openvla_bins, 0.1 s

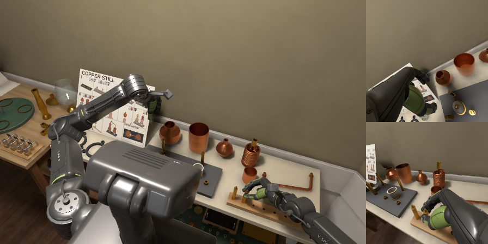R 240 267 941, -66 42 62, 27 -64 72, 6, tips 15 36 124, 24 55 125, 6 60 125, -10 40 62, -21 40 56. L -114 -31 995, -1 74 67, -21 65 -73, 58, tips 15 -10 124, 23 -83 126, 6 -83 125, -10 -40 66, -21 -39 60. Base. Camera 909, 1 -74 -67

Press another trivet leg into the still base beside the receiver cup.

128 128 128 128 128 128 0 128 128 128 128 128 128 128 128 128 128 128 127 128 128 128 128 128 128 128 128 128 154 128 128 128 128 128 128 128 128 128 128 128 128 128 128 128 128 128 128
